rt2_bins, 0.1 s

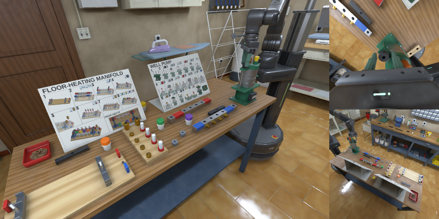R 506 309 1037, 0 0 -100, -29 -96 0, 43. Base. Camera 1131 1086 1297, -16 -84 -52, -98 21 -4

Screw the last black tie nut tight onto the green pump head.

0 128 128 128 128 128 170 156 128 128 128
